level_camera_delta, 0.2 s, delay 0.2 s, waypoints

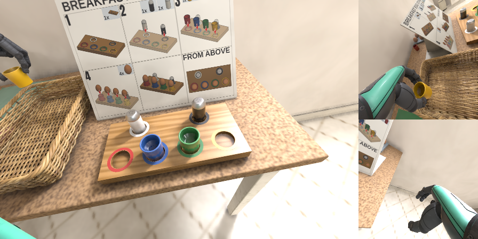R 344 114 197, 0 100 0, 18 0 98, 63, tips 15 8 125, 24 85 126, 7 85 125, -10 40 66, -21 39 60. L -482 152 369, 0 100 0, -76 1 -65, 36, tips 15 -18 124, 24 -69 125, 7 -69 125, -10 -43 56, -22 -42 51. Base. Head 19 28. Camera 1094, -9 74 67, 99 12 0

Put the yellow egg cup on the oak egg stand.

R498499500500500500500t500500500i500500500m500500500r500500500l500500500 L499500501500500500485t501487498i499507498m500506498r500500500l500500500 B511465546
